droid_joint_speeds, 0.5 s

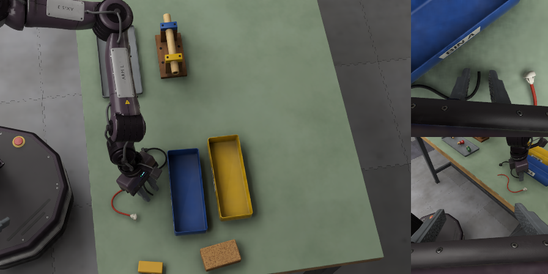R joints 38 71 -28 127 -65 30 -133, 379 -113 248, -3 81 -59, 98 12 13, 110. L joints 64 48 -81 91 -59 -33 -54, 580 230 15, 42 4 -91, 9 -100 0, 29. Torso joints 775. Camera 998 -175 1764, -22 33 -92, 76 65 6

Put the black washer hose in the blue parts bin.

[0.00, 0.00, 0.00, 0.00, 0.00, 0.00, 0.00, 0.00, 0.00, -0.01, 0.00, -0.01, -0.01, 0.00, 0.00, 0.81, 0.000]
